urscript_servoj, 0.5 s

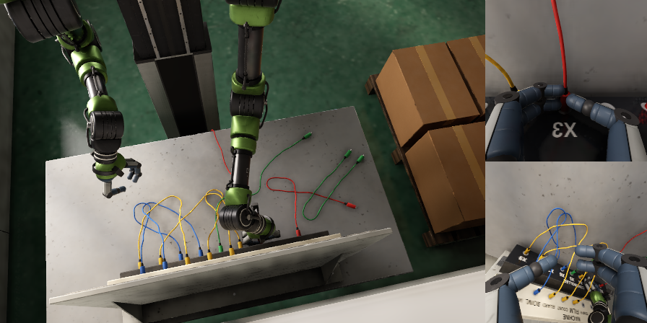R joints -12 -38 142 -28 -71 -115, 311 -199 1060, 19 19 -96, -70 71 -1, 24, tips 0 -21 129, 12 20 131, -12 21 131. L joints -17 7 76 -42 -87 -71, 521 172 885, 15 0 -99, 8 100 2, 3, tips 0 9 126, 12 -11 129, -12 -13 131. Torso joints 807. Base. Camera 737 67 2153, -37 7 -93, 19 98 0
servoj([-0.2174, -0.6556, 2.4702, -0.4803, -1.2395, -2.0125]) # right
rq_move(207) # right
set_thumb([0.000, -0.021, 0.129]) # right
set_index([0.012, 0.020, 0.131]) # right
set_middle([-0.012, 0.021, 0.131]) # right
servoj([-0.2892, 0.1306, 1.3215, -0.7269, -1.5098, -1.2434]) # left
rq_move(248) # left
set_thumb([0.000, 0.009, 0.126]) # left
set_index([0.012, -0.011, 0.129]) # left
set_middle([-0.012, -0.013, 0.131]) # left
set_torso([0.807])
set_base([0.000, 0.000, 0.0000])

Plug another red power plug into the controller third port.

servoj([-0.7301, -0.6548, 2.3926, -0.6587, -1.5360, -1.4852]) # right
rq_move(206) # right
set_index([0.012, 0.021, 0.131]) # right
servoj([-0.2946, 0.1126, 1.3562, -0.7265, -1.5157, -1.2457]) # left
rq_move(205) # left
set_thumb([0.000, 0.022, 0.129]) # left
set_index([0.012, -0.021, 0.131]) # left
set_middle([-0.012, -0.021, 0.130]) # left
set_base([0.000, 0.000, -0.0006])
